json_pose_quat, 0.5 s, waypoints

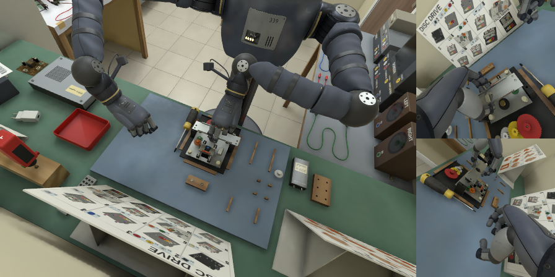R 521 -284 110, 1 0 -100, 15 99 0, 17, tips 17 25 107, 17 70 108, 6 43 74, -10 40 66, -21 39 60. L 448 -54 107, 4 0 -100, -99 13 -4, 30, tips 15 -23 124, 24 -68 125, 6 -68 125, -10 -43 56, -22 -42 51. Camera 869 -32 708, -54 -6 -84, -26 96 10
{"right": {"position": [0.521, -0.284, 0.110], "rotation": [0.003, 0.076, 0.997, 0.001], "gripper": 0.017, "thumb": [0.017, 0.025, 0.107], "index": [0.017, 0.070, 0.108], "middle": [0.006, 0.043, 0.074], "ring": [-0.010, 0.040, 0.066], "little": [-0.021, 0.039, 0.060]}, "left": {"position": [0.448, -0.054, 0.107], "rotation": [0.013, -0.661, 0.750, -0.014], "gripper": 0.030, "thumb": [0.015, -0.023, 0.124], "index": [0.024, -0.068, 0.125], "middle": [0.006, -0.068, 0.125], "ring": [-0.010, -0.043, 0.056], "little": [-0.022, -0.042, 0.051]}}

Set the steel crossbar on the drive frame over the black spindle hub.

{"right": {"position": [0.520, -0.284, 0.109], "rotation": [0.002, 0.076, 0.997, 0.001], "thumb": [0.017, 0.025, 0.106], "index": [0.017, 0.070, 0.107], "little": [-0.022, 0.040, 0.059]}, "left": {"position": [0.435, -0.063, 0.087], "rotation": [0.011, -0.663, 0.748, -0.011], "gripper": 0.015, "thumb": [0.017, -0.051, 0.115], "index": [0.022, -0.054, 0.121], "middle": [0.005, -0.055, 0.119], "ring": [-0.010, -0.044, 0.055], "little": [-0.021, -0.042, 0.051]}}
